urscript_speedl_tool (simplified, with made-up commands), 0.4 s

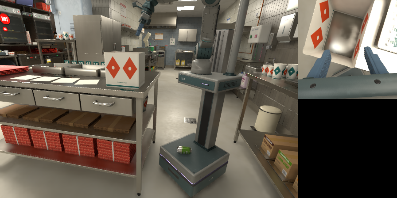R -74 -67 1082, -40 92 -4, -16 -2 99, 61. Camera 1171, 1 34 94, 100 -2 0

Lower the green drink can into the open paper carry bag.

speedl(in_tool([-0.152, -0.160, -0.040, 0.09, -0.21, -0.36]), a=5)
rq_move(0)
